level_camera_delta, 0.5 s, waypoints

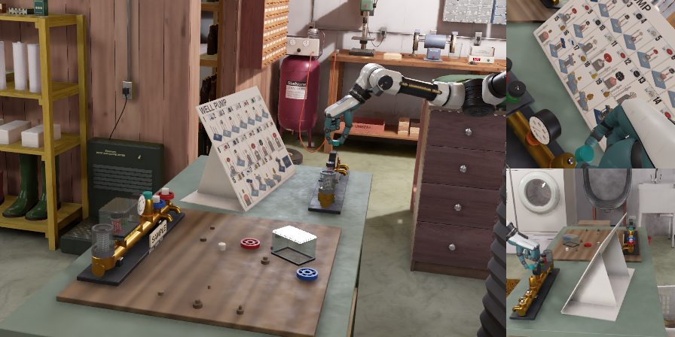R 273 457 1914, 0 100 0, -99 0 -13, 7, tips 15 32 124, 15 64 125, 6 45 64, -11 43 56, -22 41 52. Base. Camera 1482, 1 28 96, 100 -4 0

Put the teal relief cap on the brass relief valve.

R500519501500500500493t501507498i501493498m500500500r500500500l501500500 B500500500
